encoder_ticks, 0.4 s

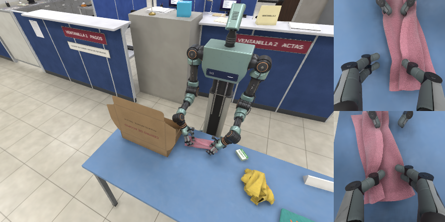R joints 3 -5 83 30 -83 -3, 449 -66 23, 7 58 -81, 100 -2 6, 27, tips 0 -18 143, 12 20 145, -12 33 145. L joints 6 -5 82 28 -84 -2, 461 77 24, 6 -54 -84, -100 -1 -6, 48, tips 0 36 144, 12 -29 146, -12 -29 147. Torso joints 829. Base. Camera 1291 158 1122, -66 -35 -67, -45 89 -2
2086,1986,2997,2390,1101,2019,27,0,-18,143,12,20,145,-12,33,145,2112,1993,2982,2369,1091,2024,48,0,36,144,12,-29,146,-12,-29,147,829,0,0,2048

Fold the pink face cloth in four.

2073,1983,3008,2387,1106,2023,13,0,-13,143,12,13,144,-12,22,145,2096,1991,2998,2367,1094,2023,43,0,31,146,12,-29,146,-12,-29,147,829,0,0,2048
